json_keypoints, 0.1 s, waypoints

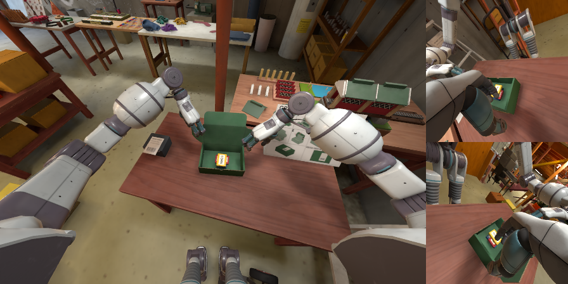R 509 -207 187, 10 5 -99, -29 96 1, 58, tips 21 19 153, 30 97 155, 5 97 155. L 607 101 190, 11 -7 -99, 76 65 4, 58, tips 21 -19 154, 30 -97 155, 6 -97 155. Base. Head 0 54. Camera 122 0 744, 59 0 -81, 0 -100 0
{"right": {"points": [497.2, -212.9, 306.0, 520.5, -244.6, 186.2, 497.9, -170.4, 187.3], "thumb": [21.2, 19.0, 153.4], "index": [29.7, 96.8, 154.5], "middle": [5.4, 97.2, 154.6]}, "left": {"points": [594.6, 109.4, 309.4, 637.2, 126.3, 191.7, 577.7, 75.7, 188.9], "thumb": [21.3, -18.6, 153.5], "index": [29.6, -97.1, 154.8], "middle": [5.6, -97.2, 154.7]}, "base": [0.0, 0.0, 0.000], "head": [0.000, 0.942]}

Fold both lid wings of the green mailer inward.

{"right": {"points": [534.1, -228.5, 319.7, 567.8, -254.9, 201.0, 525.1, -189.7, 200.0], "thumb": [21.3, 18.7, 153.4], "index": [29.7, 97.0, 154.5], "middle": [5.4, 96.8, 153.9]}, "left": {"points": [591.1, 77.6, 306.5, 634.3, 94.9, 189.2, 574.9, 44.0, 185.9], "thumb": [21.4, -18.3, 153.5], "index": [29.5, -96.7, 154.8]}, "base": [-0.1, -0.2, -0.001], "head": [-0.009, 0.946]}
